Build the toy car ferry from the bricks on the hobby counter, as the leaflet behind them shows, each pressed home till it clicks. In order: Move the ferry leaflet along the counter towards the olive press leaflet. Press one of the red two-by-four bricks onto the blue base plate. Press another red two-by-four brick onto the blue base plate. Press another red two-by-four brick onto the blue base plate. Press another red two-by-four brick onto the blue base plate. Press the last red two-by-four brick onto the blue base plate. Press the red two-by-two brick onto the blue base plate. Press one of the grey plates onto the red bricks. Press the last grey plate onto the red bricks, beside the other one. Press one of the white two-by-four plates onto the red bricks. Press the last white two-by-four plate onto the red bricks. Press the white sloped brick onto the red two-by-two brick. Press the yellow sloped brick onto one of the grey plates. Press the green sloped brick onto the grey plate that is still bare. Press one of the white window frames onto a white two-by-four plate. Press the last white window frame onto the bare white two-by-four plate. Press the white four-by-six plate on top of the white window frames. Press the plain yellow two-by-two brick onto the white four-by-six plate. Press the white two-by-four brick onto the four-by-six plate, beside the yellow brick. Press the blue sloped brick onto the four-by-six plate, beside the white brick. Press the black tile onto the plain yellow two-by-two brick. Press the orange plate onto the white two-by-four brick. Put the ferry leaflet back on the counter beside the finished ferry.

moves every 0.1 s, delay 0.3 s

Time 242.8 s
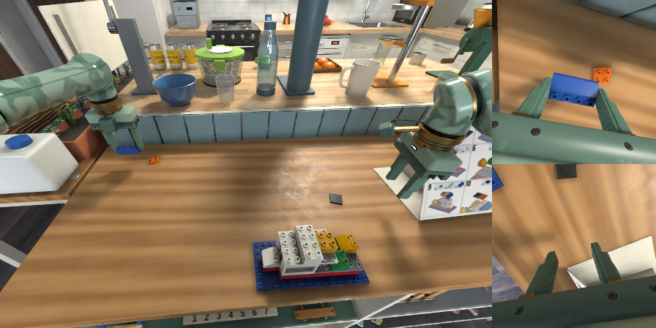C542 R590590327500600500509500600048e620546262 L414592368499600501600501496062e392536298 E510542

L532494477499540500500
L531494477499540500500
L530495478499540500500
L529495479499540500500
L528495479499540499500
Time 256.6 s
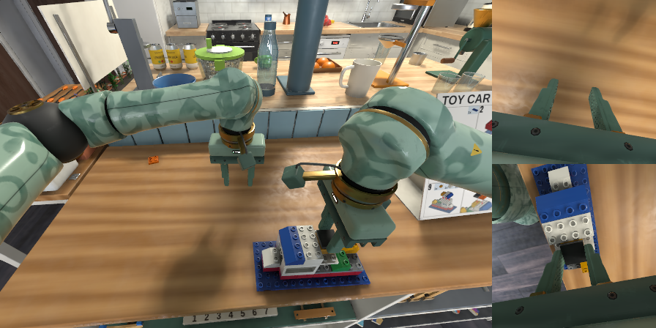C542 R536584292500600500494500600031e604548277 L496590331500600500400500501045e426541313 E510542

R499511500
R500510500
R500506500
R500502500
R500499500
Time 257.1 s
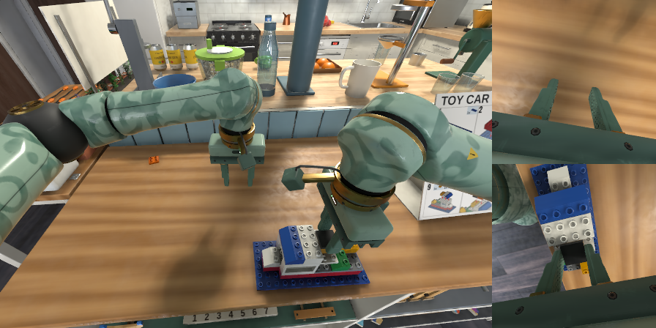C542 R536585293500600500494500600031e605549277 L496590331500600500400500501045e426542313 E510542

R499498500
hold
R500498499
hold
hold
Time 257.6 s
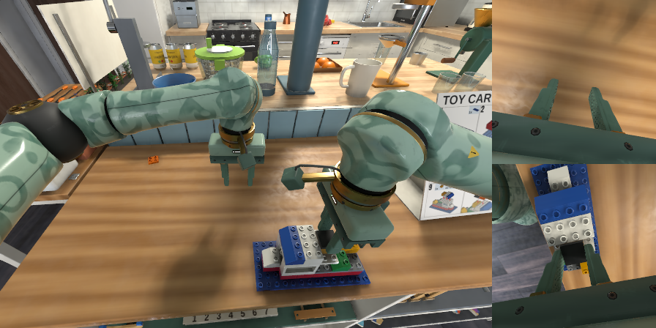C542 R536585292500600500494500600031e604549277 L496590331500600500400500501045e426541313 E510542

hold
R500500499500500500510
R500500499500500500508
hold
hold
hold
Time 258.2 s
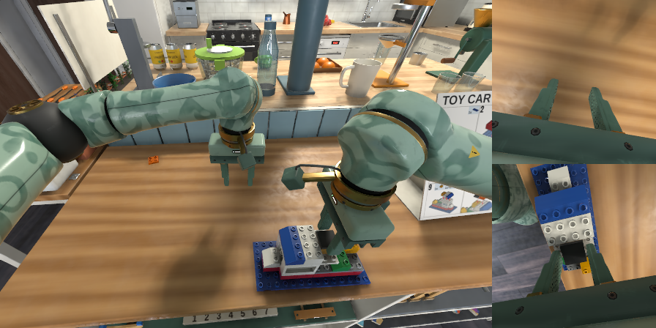C542 R536585292500600500494500600041e605549277 L496590331500600500400500501045e426541313 E510542

hold
R499488499 L486499508500493500500
R499478499 L471499517500485500500
R499483500 L458499524500476500500
L454500526500469500500
L454500526500466500500
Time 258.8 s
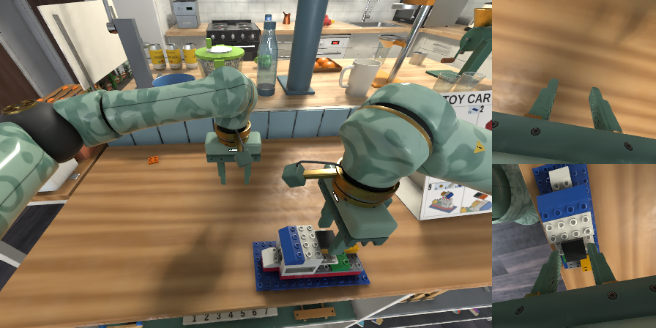C542 R536580292500600500494500600039e604546278 L490590334500600500400500490045e421541312 E510542

L456499525501464500500
L458499524501464500500
R500499499 L460499523500464500500
L461499523500464500500
L462499522500464501500
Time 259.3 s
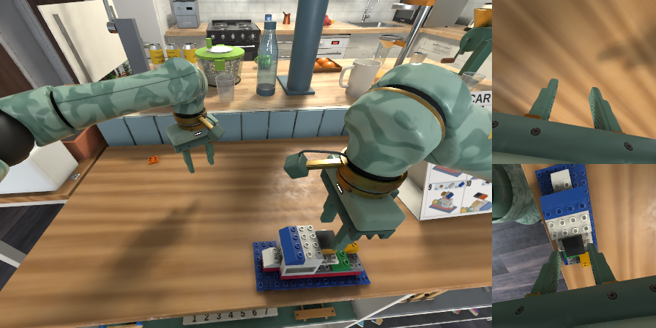C542 R536579292500600500494500600039e604545278 L466590348500600500425500434045e407539307 E510542

L461500522500464501500
L459500523501464500500
L456501525501464500500
L455502526500465501500
L457505525500470501500
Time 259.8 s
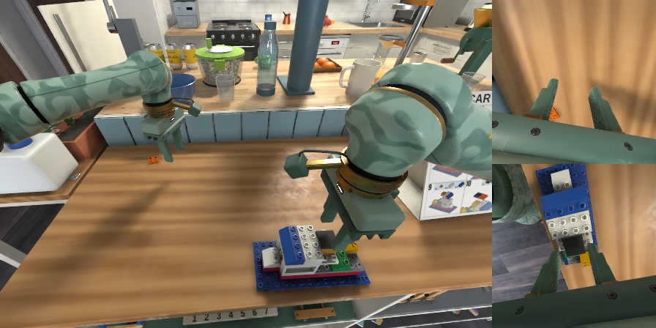C542 R536579292500600500494500600039e604545278 L445590361500600500484500401045e401537304 E510542

L462509522501477500500
L473514515501485500500
L485517509501492501500
L494512504
hold
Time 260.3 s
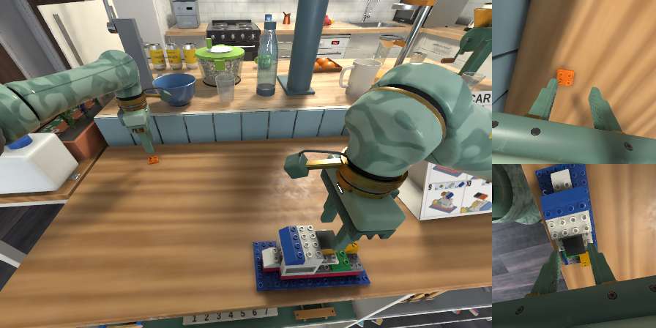C542 R536579292500600500494500600039e604545278 L424594373501600499533499406045e402539304 E510542

hold
hold
hold
hold
L500512500
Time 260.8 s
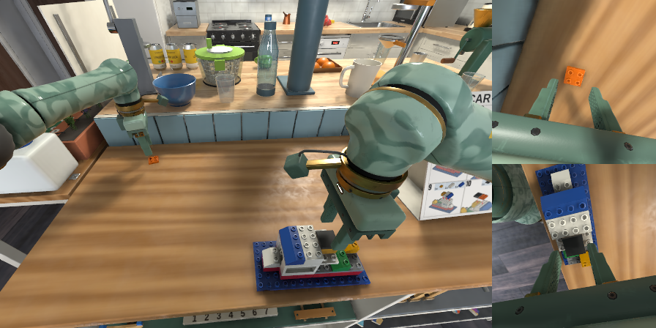C542 R536579292500600500494500600039e604545278 L423597374500600500535500406045e402540305 E510542

L501524500
L501524500
L501517499
L500509499
hold
hold
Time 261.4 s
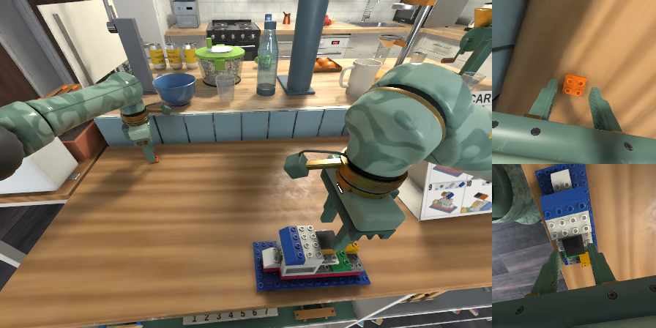C542 R536579292500600500494500600039e604545278 L423607374500600500535500406045e403545305 E510542

L500499499500500500460
L500499499500500500460
L500499499500500500466
hold
hold
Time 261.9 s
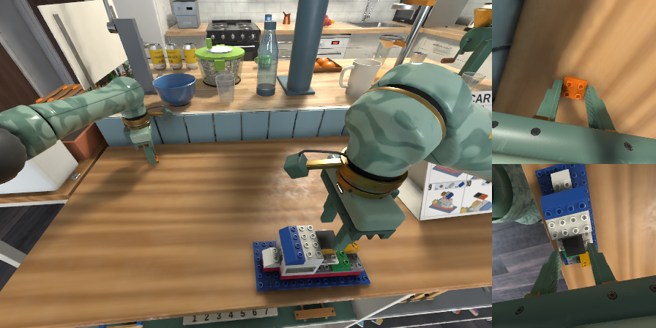C542 R536579292500600500494500600039e604545278 L423608374500600500535500406025e403545305 E510542

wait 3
R511500510 L502482498500503500500e498488499
R523500521 L506466495500506500500
R532500529500500501500 L520461484500511500500
R536501533 L535467473500515500500
R535501532 L544475465499519500500
R531500528 L547482462498522500500
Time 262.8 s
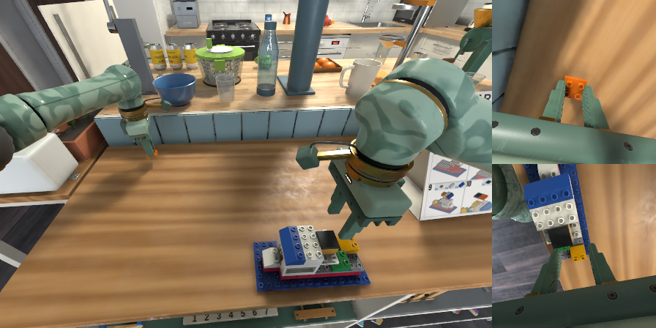C542 R544579300500600499494500600039e609543274 L427597372500600501527501404024e401539304 E510542

R525500523 L549486461499525500500
R519500517 L550488461499526499500
R511499509 L551489460499528499500
L551489460499529500500
L551489460499530500500e521489510
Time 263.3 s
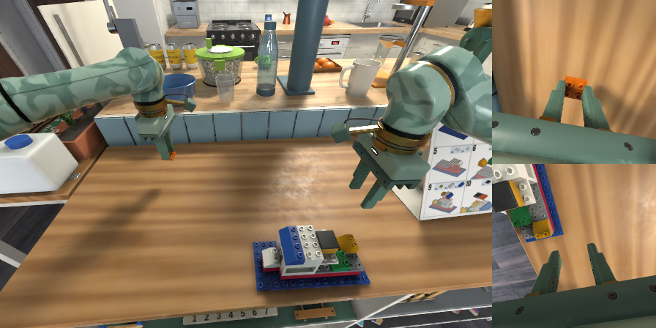C542 R560580314499600499494501600039e614541269 L451587352500600501486501401024e399535302 E510542

L551490460499531500500e525490511
L551490460499531500500
L551490460499530499500
L551489460499529499500
L550489461500529500500
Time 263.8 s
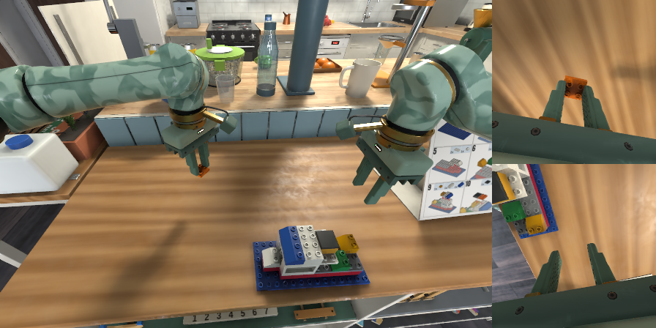C542 R561580315500600500494500600039e614541269 L478582331499600501436500423024e410531308 E510542

L550489461500527500500
L550490460499525499500
L550491460499523499500
L550493461500521499500
L546496464500517499500
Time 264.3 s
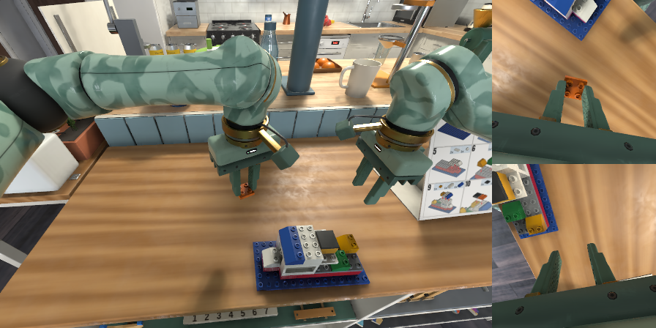C542 R561580315500600500494500600039e614541269 L504576311499600500406499465024e433526312 E510542

L540501468500513499500
L528508478500508499500
L517514487500504499500
R499500500 L507511494
hold
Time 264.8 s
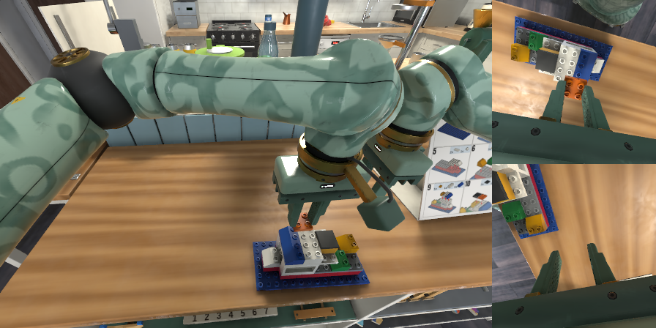C542 R561580315500600500494500600039e614541269 L526576293499600500400500493024e456526311 E510542

hold
L500499500
hold
L500502499500501500500
L499505498
L499507498
L499508499e502509501
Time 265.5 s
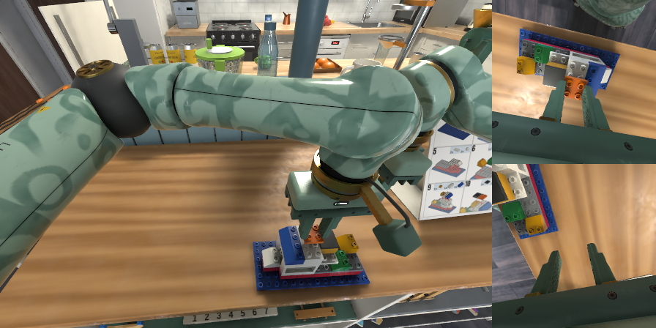C542 R560580315500600500494500600039e614541269 L528579292500600500400500494024e459528311 E510542

L499506499e501508501
L500503500
L500501499
L501501498
L502500499
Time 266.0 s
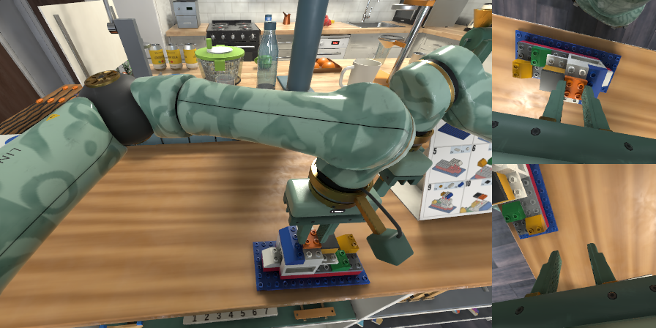C542 R560580315500600500494500600039e614541269 L528582291500600500400500495024e459531311 E510542

L502500501
L500501501
L499501501
hold
L499501499
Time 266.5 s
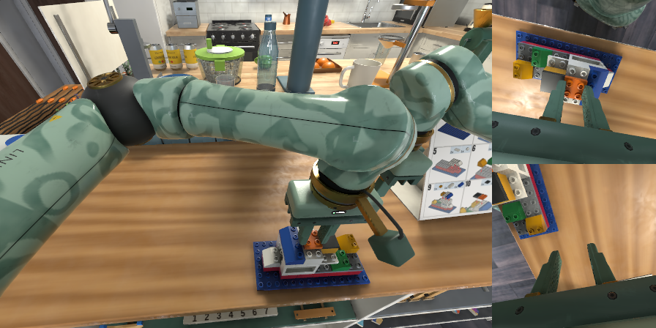C542 R560580315500600500494500600039e614541269 L529583291500600500400500495024e459532311 E510542

hold
hold
L499504499
L499507499
L499511499
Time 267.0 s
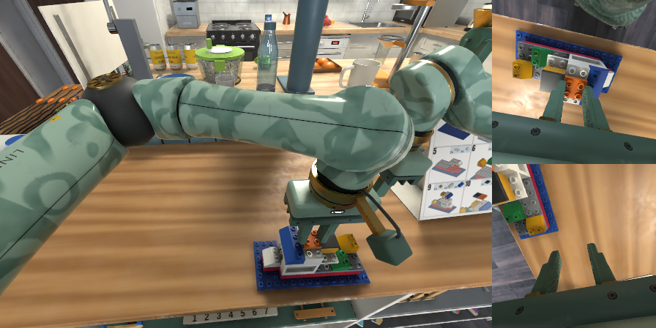C542 R560580315500600500494500600039e614541269 L529583291501600500400501495024e459532311 E510542

L499513499
L499513499
L499511499
L499506499
L499501499
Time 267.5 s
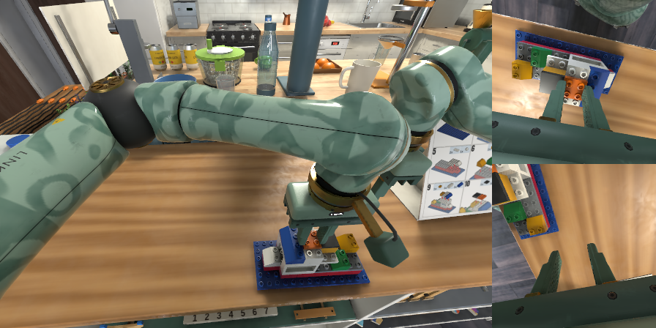C542 R561580315500600500494500600039e615541269 L529584292501600501400501495025e459533312 E510542

L499498499
L499497499
hold
L500499499500500501510
L500499500500500500508
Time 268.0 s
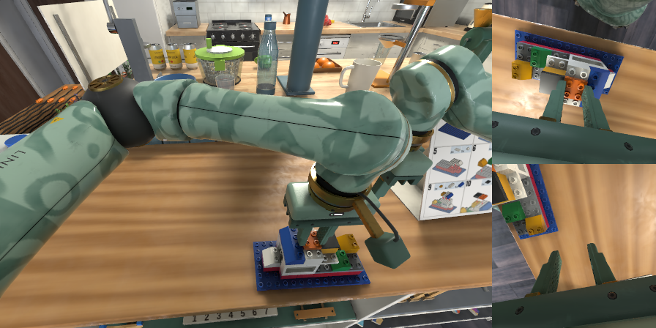C542 R560580315500600500494500600039e614541269 L528584291500600500400500495024e459532311 E510542

hold
hold
hold
L500500499
hold
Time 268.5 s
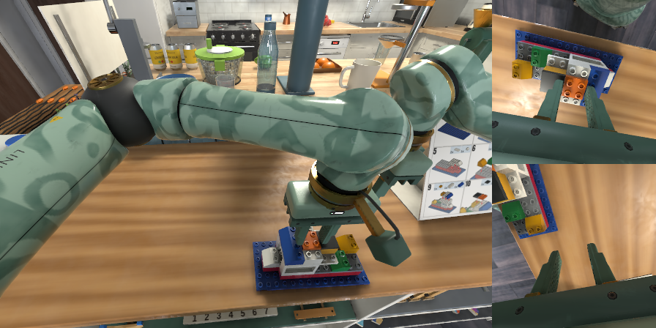C542 R560580315500600500494500600039e614541269 L528583291500600500400500495032e459532311 E510542

hold
R500488499500500500497 L500482499500497500500
R500477499 L500464499500493500500
R499474499 L499453499500487500500
R499480499 L499452499500484500500
R500489500 L500459500500487500500
L501469499500492500500
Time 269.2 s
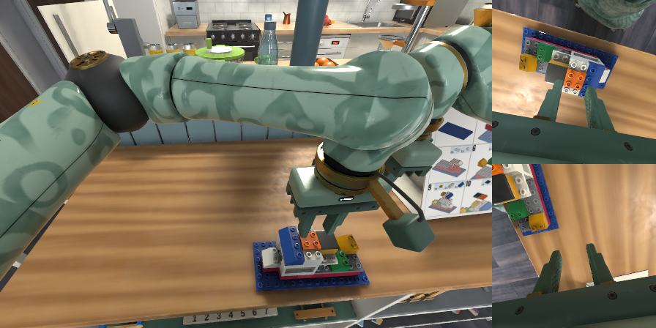C542 R560573315500600500494500600036e614536269 L528571291500600500401500484032e458521309 E510542

L500484499
L500494500500499500500
hold
L500500499
hold
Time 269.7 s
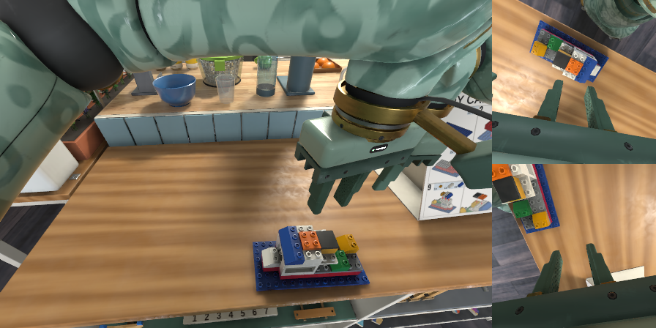C542 R561570315500600500494500600036e613534269 L529558291500600500404500471032e458510305 E510542

hold
B501499500
B502495500
L500500500 B503489500
B505483500
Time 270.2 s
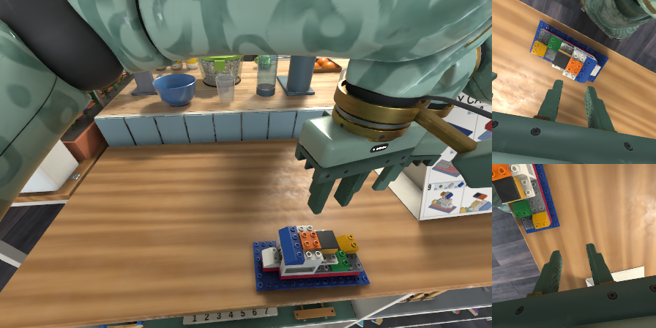C542 R561570315500600500494500600036e614534270 L529558291500600500404500471032e458510305 E510542

B507477500
B508471500
B509466500
B511461500
B513456499
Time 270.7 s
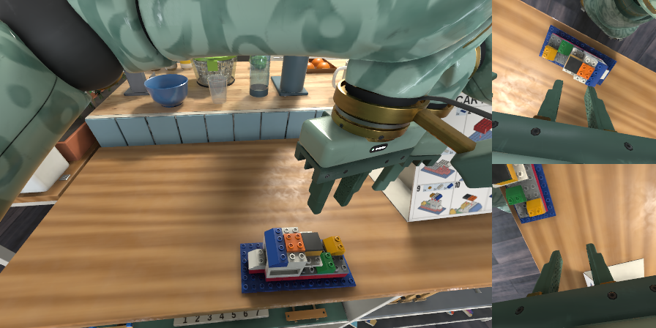C542 R561570315500600500494500600036e614534269 L529558291500600500404500471032e458510305 E510542

B515451499
B516447500
B516444500
B517440500
R500499499 B519436500
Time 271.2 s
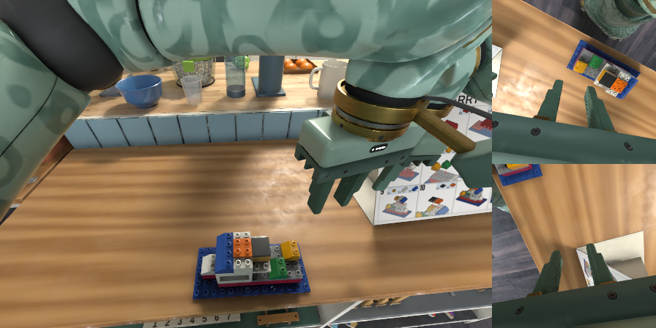C542 R561570315500600500494500600036e613534269 L529558291500600500404500471032e458510305 E510542

B520434499
B520431499
B520430499
B521429500
B521428500
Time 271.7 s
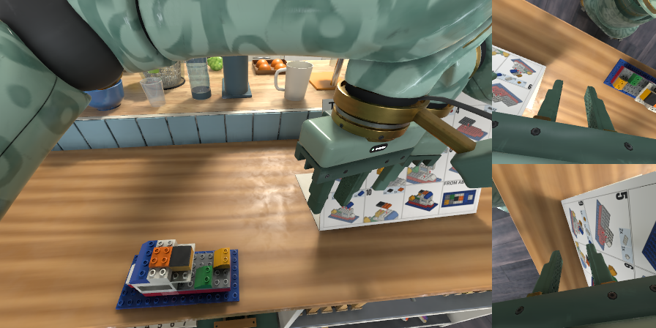C542 R560570315500600499494501600036e614534269 L529558291500600500404500471032e458510305 E510542

B521429499
B521429499
B521429500
B520431500
B520433500
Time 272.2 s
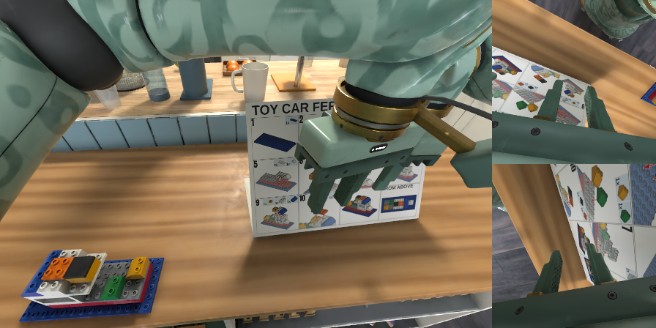C542 R560570315500600500494500600036e613534269 L529558291500600500404500471032e458510305 E510542

B519435499
B518437499
B517440500
B516445500
B515449500
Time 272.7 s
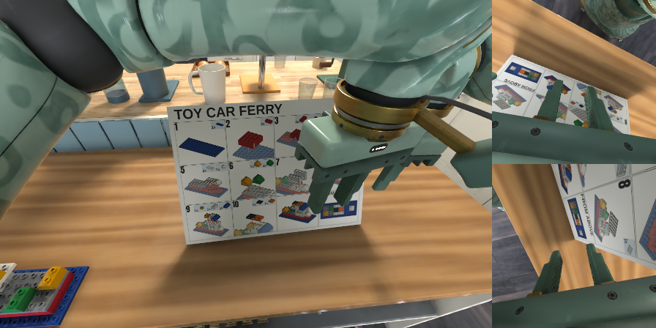C542 R560570315500600500494500600036e613534269 L529558291500600500404500471032e458510305 E510542

B514454499
B512458499
B511462500
B509468500
B508474500
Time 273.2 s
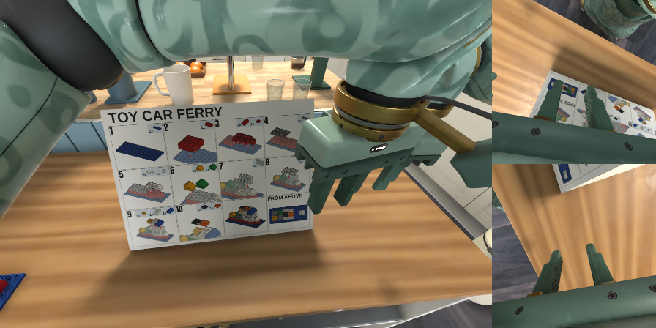C542 R560570315500600500494500600036e613534269 L528558291500600500404500471032e458510305 E510542

B506480500
B504486500
B503491500
hold
hold
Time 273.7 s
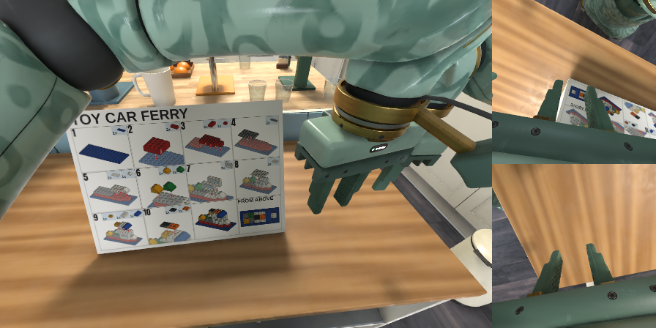C542 R560570315500600499494500600036e613534269 L528558291500600500404500471032e457510305 E510542

hold
hold
hold
hold
hold
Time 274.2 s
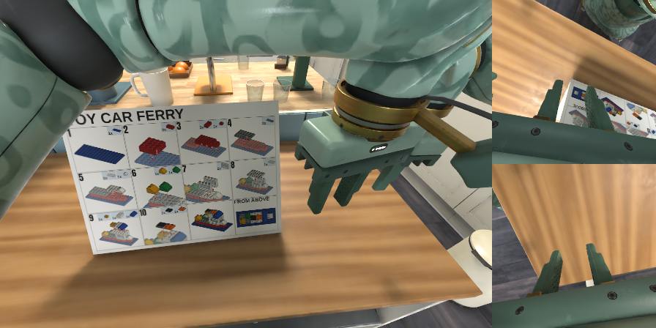C542 R560570315500600500494500600036e613534270 L529558291500600500404500471032e458510305 E510542

R486497506496502509500
R472494513491505520500
R465493516487506527500
R465492516485507532500
R466491515485508534500
R467490514485509535500
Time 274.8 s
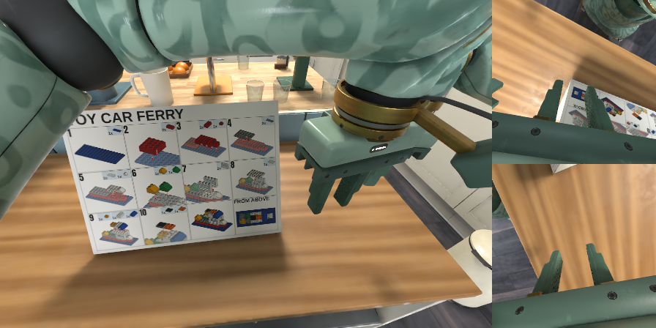C542 R553569319481598491498509600036e609540274 L529558291500600500404500471032e458510305 E510542

R467489515485509535500
R468489516485509534500
R470490517486508532500
R472492517488508529500
R476498515491507523500
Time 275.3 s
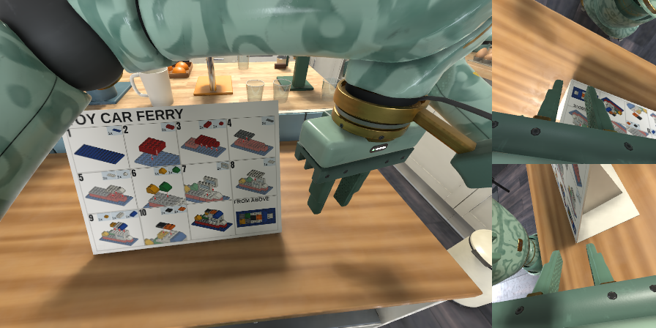C542 R535564327427563474498536593036e599558279 L529558291500600500404500471032e458510305 E510542

R481504512493505516500
R489504507
R496501502499501503500
hold
hold
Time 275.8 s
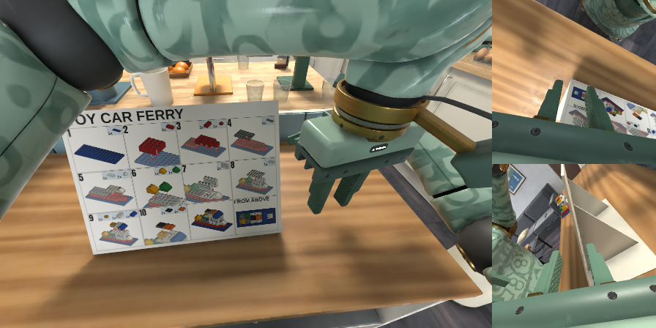C542 R522563335406523475490550586036e589570280 L529558291500600500404500471032e458510305 E510542

R490502497
R480505494501500500500
R476506493
R478504494e488512499
R486502496
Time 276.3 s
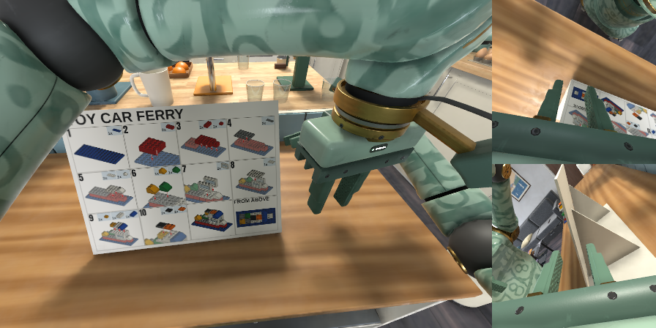C542 R519563334406522476490550586036e587572280 L528558291500600500404500471032e458510305 E510542

hold
hold
R501500499500500500464
hold
hold
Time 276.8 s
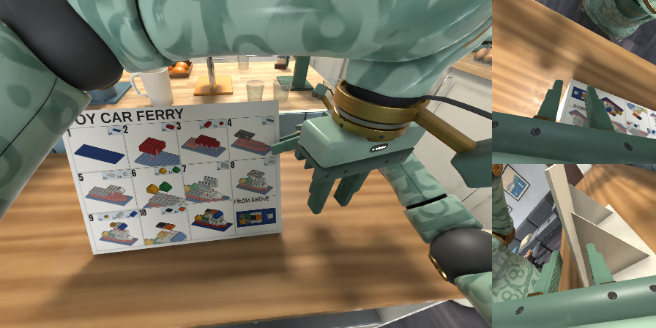C542 R512565332405522476490550586036e584576280 L529558291500600500404500471032e458510305 E510542

hold
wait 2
R499496499
R499492499
R500485499
R500478499
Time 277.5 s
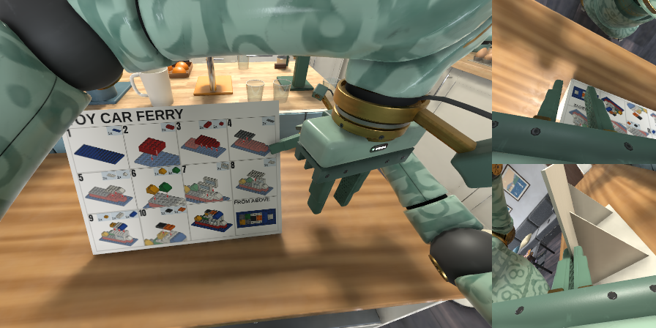C542 R512565332406523476490550586003e584576280 L529558291500600500404500471032e458510305 E510542

R500474499
R500476499500500503500
R500484499
hold
hold
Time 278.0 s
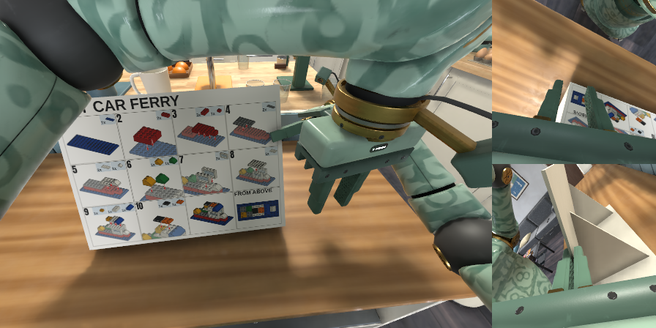C542 R512555332406524476491550586003e585571282 L529558291500600500404500471032e458510305 E510542

R499499499499500503500
hold
R500498499
hold
hold
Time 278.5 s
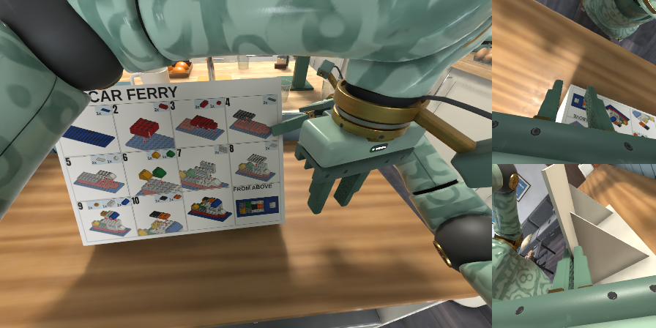C542 R512554332405522476490550586003e584571282 L529558291500600500404500471032e458510305 E510542

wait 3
B500501500
B499504500
B497510500
R499497499 B496516500
R498497499 B494521500
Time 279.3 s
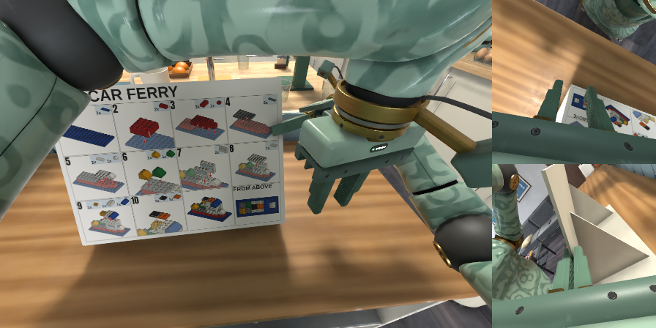C542 R512554332406522476490550586003e584570282 L528558291500600500404500471032e457510305 E510542

B493525500
B492530500
B490535500
B489540500
B488544500
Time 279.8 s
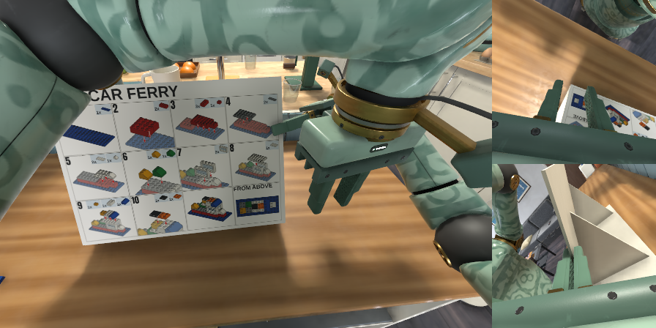C542 R512553332406522476490550586003e584570282 L528558291500600500404500471032e457510305 E510542

B487548500
B486551500
B485554500
B484558500
B484559500
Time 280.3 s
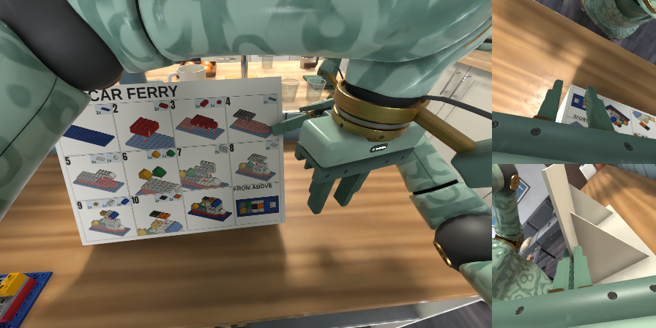C542 R512554332406523476490550586003e584570282 L528558291500600500404500471032e458510305 E510542

B483561500
B483562500
B483563500
B482564501
B482564501
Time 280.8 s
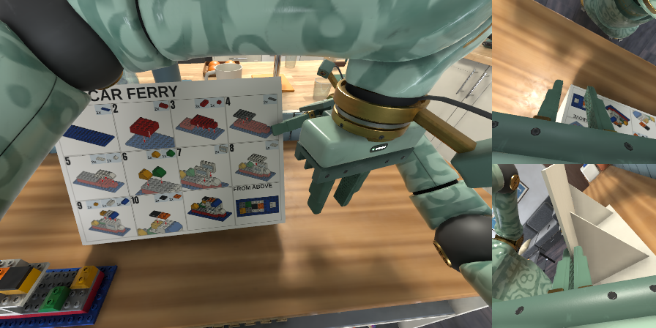C542 R512554332406523476490550586003e584570282 L529558291500600500404500471032e458510305 E510542

B483562500
B483561500
B484560500
B484558500
B485555500
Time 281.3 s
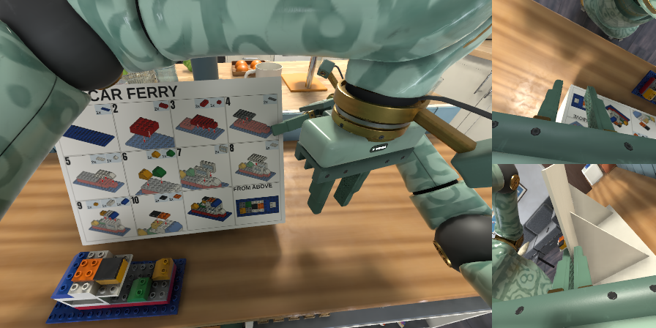C542 R512554332406523476490550586003e584570282 L528558291500600500404500471032e458510305 E510542

B486552500
B486549500
B487546500
B489542500
B490537500
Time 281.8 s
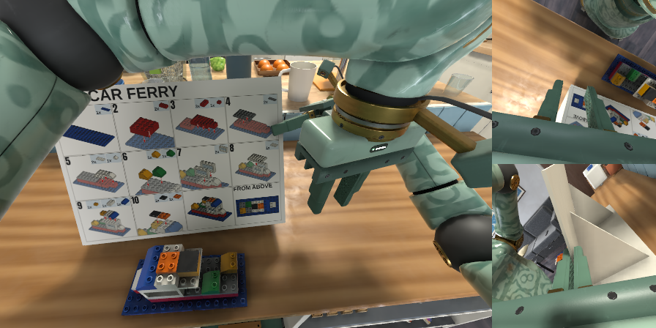C542 R512554332406523476490550586003e584570282 L529558291500600500404500471032e458510305 E510542

B491532500
B492528500
R500498499 B493523500
B495518500
B497512500
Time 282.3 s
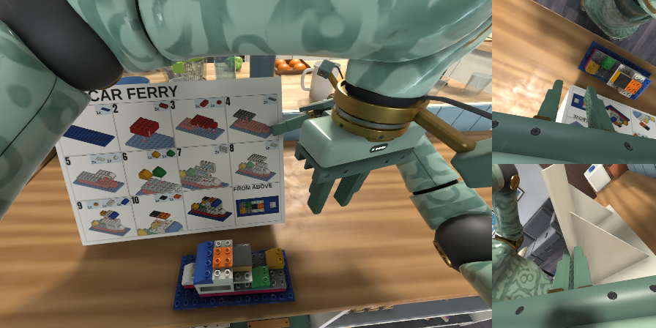C542 R512553332406523476490550586003e584570282 L529558291500600500404500471032e458510305 E510542

B498507500
hold
hold
hold
hold
